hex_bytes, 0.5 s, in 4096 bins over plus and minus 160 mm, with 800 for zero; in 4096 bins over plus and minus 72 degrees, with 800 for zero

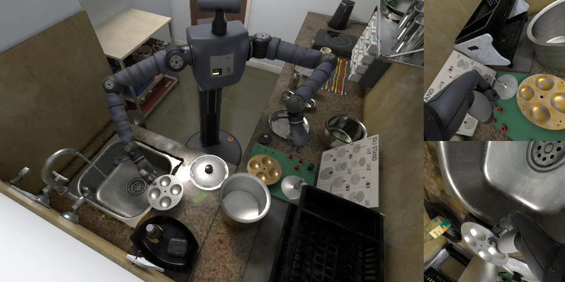R -275 984 445, 75 -3 -66, -8 99 -13, 0, tips 17 43 123, 21 55 126, 3 50 124, -12 47 121, -28 50 109. L 379 824 545, 0 100 0, -35 0 94, 0, tips 21 -44 80, 18 -48 125, 6 -44 75, -10 -40 66, -22 -39 60. Base. Camera 1028, 1 81 59, 100 -1 0

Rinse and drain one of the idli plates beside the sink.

800800800800800800FFF800800800800800800800800800800800800800800800800800800800800800FFF800800800800800800800800800800800800800800800800800800
